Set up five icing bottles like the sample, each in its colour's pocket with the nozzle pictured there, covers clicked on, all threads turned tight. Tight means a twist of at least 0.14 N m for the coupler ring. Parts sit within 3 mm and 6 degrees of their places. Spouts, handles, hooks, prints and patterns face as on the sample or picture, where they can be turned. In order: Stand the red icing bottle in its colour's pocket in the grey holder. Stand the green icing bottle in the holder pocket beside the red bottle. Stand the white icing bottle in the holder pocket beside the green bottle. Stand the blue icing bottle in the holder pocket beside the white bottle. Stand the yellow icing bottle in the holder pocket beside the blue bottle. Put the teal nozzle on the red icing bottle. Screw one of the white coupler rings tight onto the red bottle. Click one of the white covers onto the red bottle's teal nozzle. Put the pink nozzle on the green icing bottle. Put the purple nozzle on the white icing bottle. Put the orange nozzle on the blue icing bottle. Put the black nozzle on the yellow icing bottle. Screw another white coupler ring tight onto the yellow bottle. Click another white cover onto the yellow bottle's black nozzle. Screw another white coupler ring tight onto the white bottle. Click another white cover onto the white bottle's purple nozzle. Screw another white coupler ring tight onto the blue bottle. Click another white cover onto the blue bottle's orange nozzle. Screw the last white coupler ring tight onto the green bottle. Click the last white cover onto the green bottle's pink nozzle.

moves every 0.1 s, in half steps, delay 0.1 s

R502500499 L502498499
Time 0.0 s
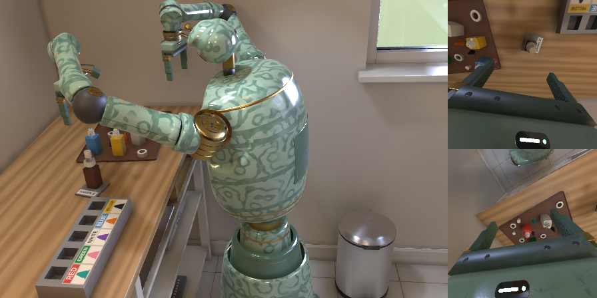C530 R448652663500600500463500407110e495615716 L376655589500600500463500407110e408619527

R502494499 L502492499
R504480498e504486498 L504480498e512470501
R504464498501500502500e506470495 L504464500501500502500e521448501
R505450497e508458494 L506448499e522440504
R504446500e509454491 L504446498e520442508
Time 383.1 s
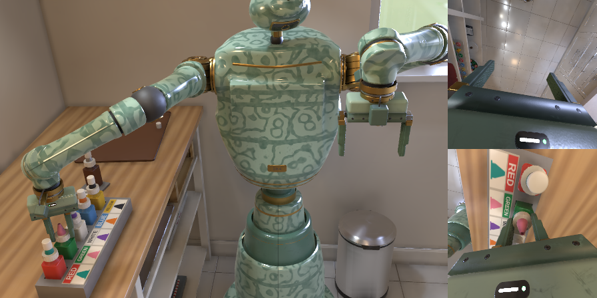C530 R384692488499600500402500478036e445620525 L570630465500600501599500488110e616590518

R501500502499556498500
R502500504501530497500
hold
hold
R502500504500502500500
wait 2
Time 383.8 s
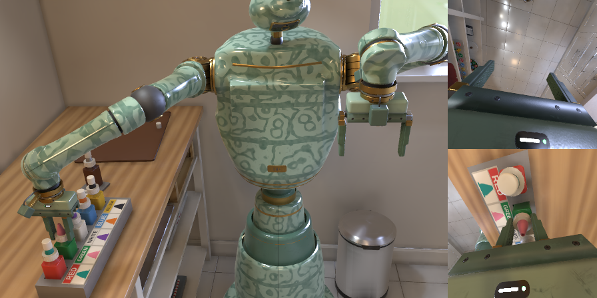C530 R384692488500600500401500513035e444619525 L570630465500600501599500488110e616590518

R502500504500520500500
R502500504502534499500
R502500504502526499500
hold
hold
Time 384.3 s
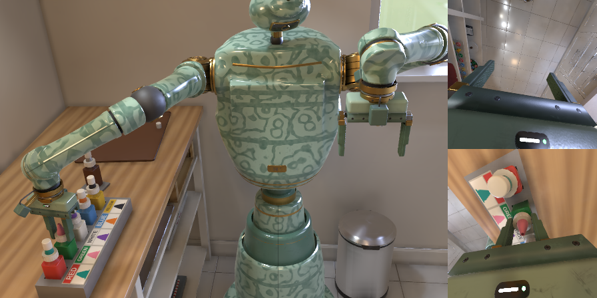C530 R384692488500600500404499528036e444619525 L570630465500600501599500488110e616590518

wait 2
R503500501499502498511
hold
R501498502500502500500
hold
R501492502
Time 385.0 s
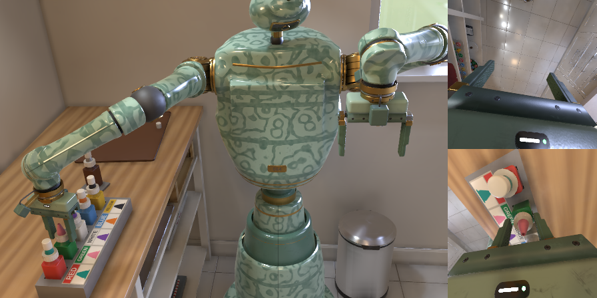C530 R384692488500600500404500529046e444619525 L570630465500600501599500488110e616590518

R501480502
R499458503
R500434504
R499424516500496500500
R499428537500492500500
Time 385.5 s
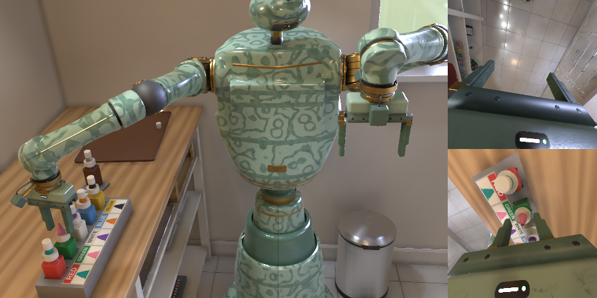C530 R384684488500600500404500529046e445614525 L570630465500600501599500488110e616590518

R498446557500486500500e523442510
R496470574500482500500
R495490590500478500500
R495502599501476502500
R496506606503474501500
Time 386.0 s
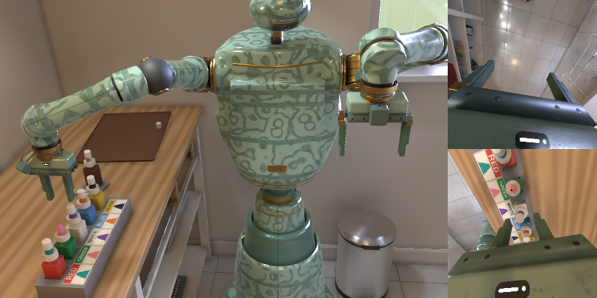C530 R384672505500600499401500516046e451601527 L570630465500600501599500488110e616590518

R496506608502474499500
R494508609502474499491e494482510
R494508609503474501500
R497506610501474502500
R496506608500474500500
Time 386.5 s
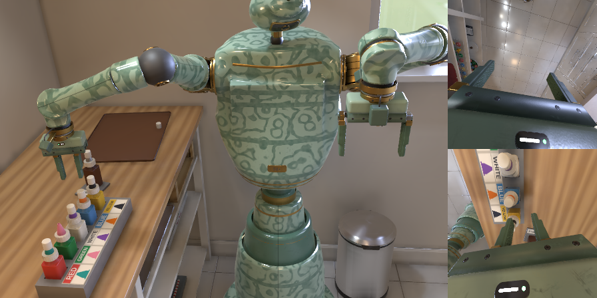C530 R383674537500600500401500489037e451596529 L570630465500600501599500488110e616590518

R495508607502474499500
R494508609503474501500e462492518
R494506609503474501500
R494506609503474501500
R497508607500474500500
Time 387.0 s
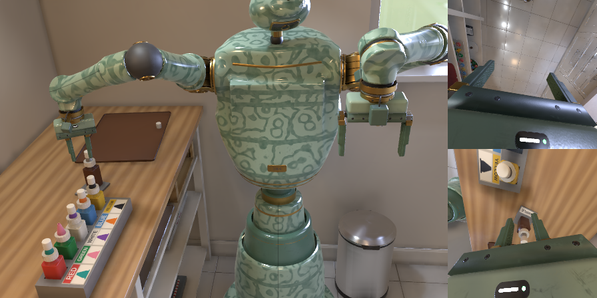C530 R382676563500600500406500467037e443594533 L570630465500600501599500488110e616590518

R499508606500472500500
R500508608503472501500
R505510608503474501500
R510512605500474500500
R513512606500472500500e440508549
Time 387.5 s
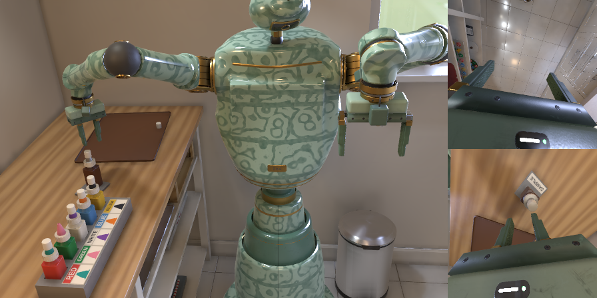C530 R383678592500600500417500445037e428595542 L570630465500600501599500488110e616590518

R517514606503472501500e443508555
R522516603503472501500e445512558
R527516603503472501500e446518560
R529518602501474502500e446524564
R532520601500474500500
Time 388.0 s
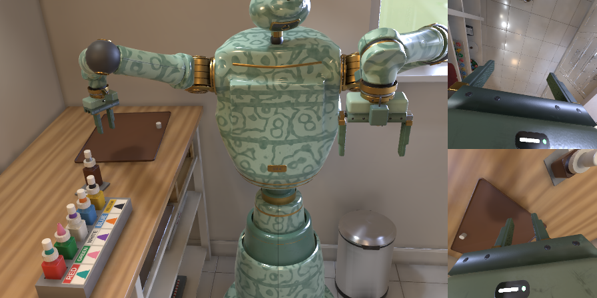C530 R389683623500600500436500423037e409599562 L570630465500600501599500488110e616590518

R538520600502472499500
R542522598503472501500
R545522594503474501500
R546524593502474499500
R548524592500474500500
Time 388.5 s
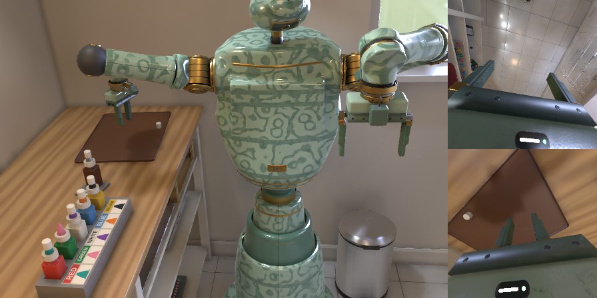C530 R400688647500600500455500411037e399607579 L570630465500600501599500488110e616590518

R550524591501474502500
R550524591503474501500
R549524590502474499500
R548524588500476500500
R541526578501478502500
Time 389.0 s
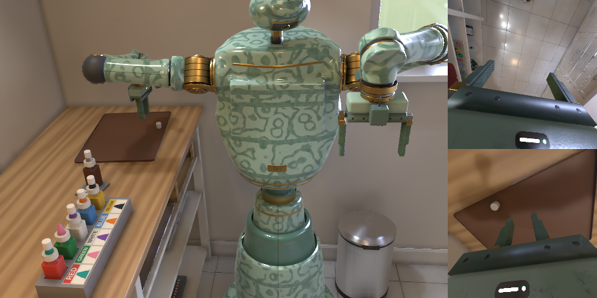C530 R413695672500600500478500402037e394623604 L570630465500600501599500488110e616590518

R532530562503482501500
R523530540502488499500
R512528519
R503522505
R498512501
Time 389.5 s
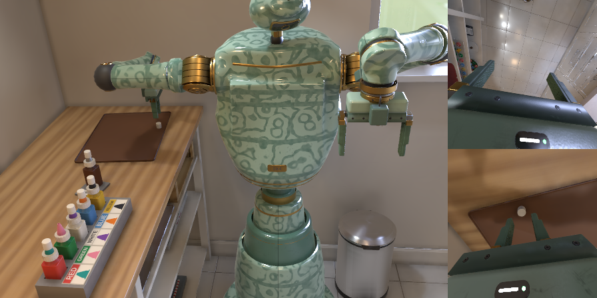C530 R421703686500600500492500400037e397635619 L570630465500600501599500488110e616590518

R500504500
hold
hold
hold
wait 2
R500510500
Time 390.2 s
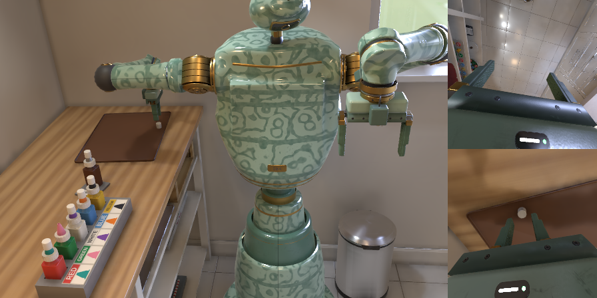C530 R421704686500600500492500400037e397635619 L570630465500600501599500488110e616590518

R501522502
R501534502
R500540500
R500534500
R500524500
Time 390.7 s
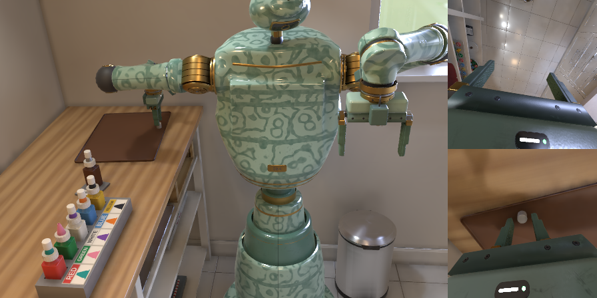C530 R421711686500600500492500400037e398637620 L570630465500600501599500488110e616590518

R500512500
hold
hold
R500500500501500502463
hold
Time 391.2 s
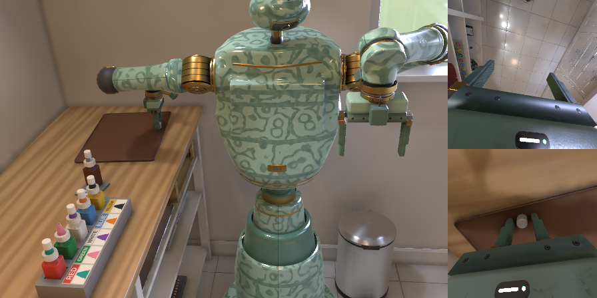C530 R421715686500600500492500400037e398638621 L570630465500600501599500488110e616590518

hold
hold
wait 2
R500486500
R499468498
R492448484
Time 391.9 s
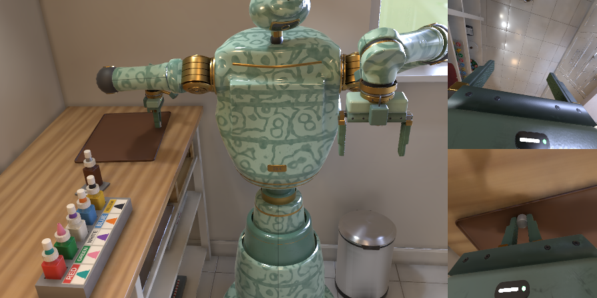C530 R421713686500600500492500400020e398637620 L570630465500600501599500488110e616590518

R482436466
R468442442
R458456423
R453464414
R451466410497502499500
